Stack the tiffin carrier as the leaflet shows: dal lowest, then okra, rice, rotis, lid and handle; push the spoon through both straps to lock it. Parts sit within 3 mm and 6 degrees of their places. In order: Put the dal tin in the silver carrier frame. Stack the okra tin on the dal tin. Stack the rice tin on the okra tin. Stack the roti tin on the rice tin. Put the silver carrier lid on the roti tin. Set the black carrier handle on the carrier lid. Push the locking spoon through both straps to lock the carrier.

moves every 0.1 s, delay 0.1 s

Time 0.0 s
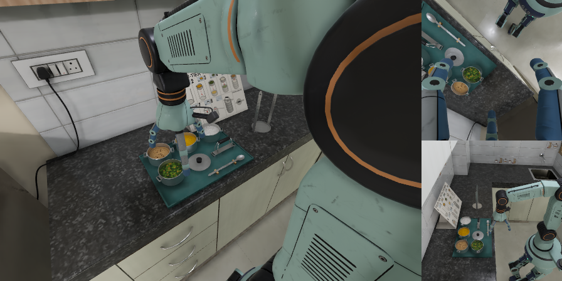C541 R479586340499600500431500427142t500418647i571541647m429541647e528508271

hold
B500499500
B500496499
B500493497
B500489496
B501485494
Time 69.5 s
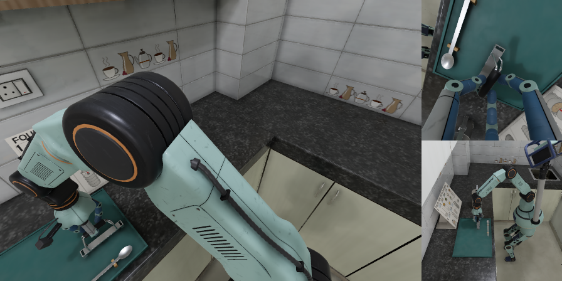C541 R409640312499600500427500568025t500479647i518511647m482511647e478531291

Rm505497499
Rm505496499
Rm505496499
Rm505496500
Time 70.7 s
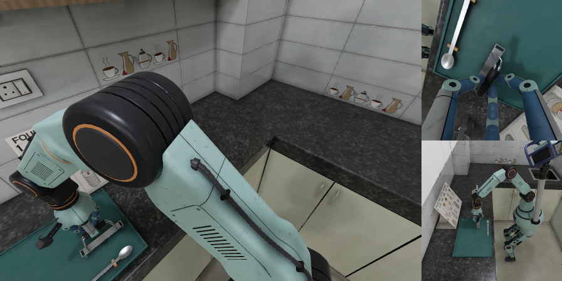C541 R409640312499600500427500568016t500477647i514508646m494506647e478531291

Ri490494495
R500497500
R500491500
R500483500m509490493
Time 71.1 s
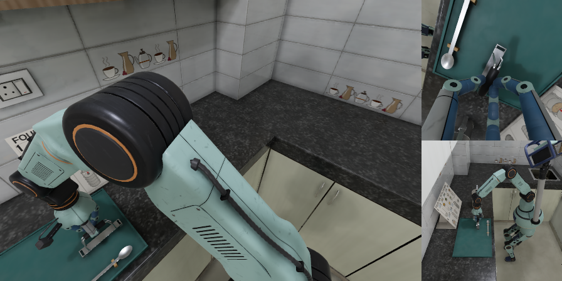C541 R409640312499600500427500568010t500479647i510506644m497506645e479531290

R501469502
R503455504
R507446510
R512443517
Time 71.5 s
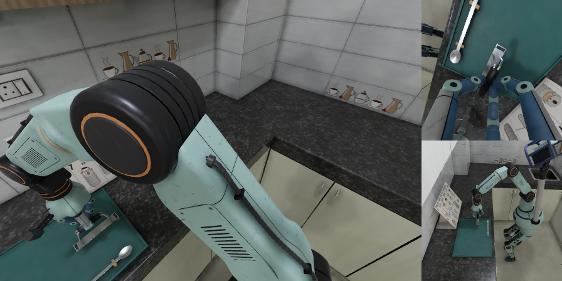C541 R410627313499600500427499568010t500479647i510506644m497506645e484527289

R516445523
R520446527
R522450529
R524451533500500499500
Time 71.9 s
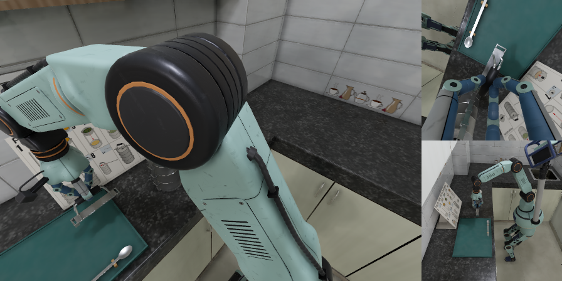C541 R418601323499600500427499568010t500479647i510506644m497506645e496519289

R526455536
R528460539
R532467543
R535476546
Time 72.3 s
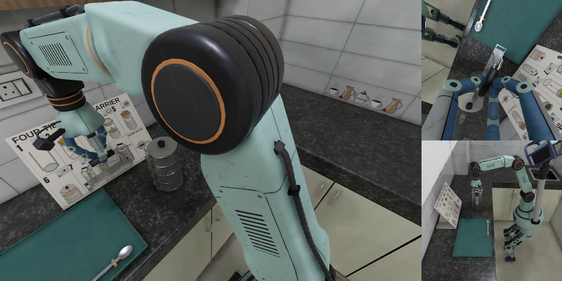C541 R428583337499600500427499568010t500479647i510506644m497506645e501518291

R536486548500499499500
R537494550
R534501546
R532505541
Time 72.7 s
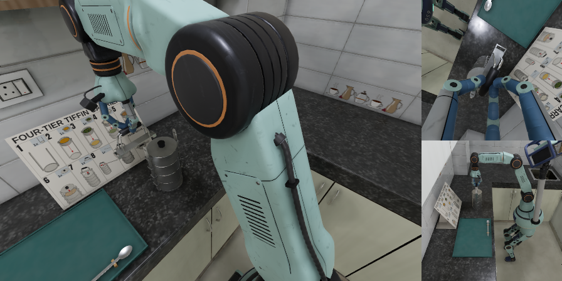C541 R446576360499600499426500567010t500479647i510506644m497506645e505519298

R522506529
R513504518
R505502507
R501501502
